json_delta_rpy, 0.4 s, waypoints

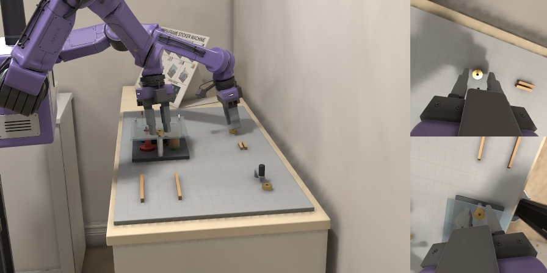R 417 -126 105, 6 -20 -98, -95 -32 0, 34. L 681 53 49, 21 0 -98, 4 -100 1, 44. Base. Camera 230 -1585 574, 20 93 -32, 98 -22 -2

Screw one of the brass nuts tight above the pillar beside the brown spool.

{"right": {"position": {"x": 0.3, "y": 0.6, "z": -2.0}, "rotation": {"roll": 3.7, "pitch": 1.2, "yaw": 24.0}}, "left": {"position": {"x": -0.1, "y": -0.2, "z": 0.2}}, "base": {"forward": 0.1, "left": 0.0, "turn_left": 0.0}}
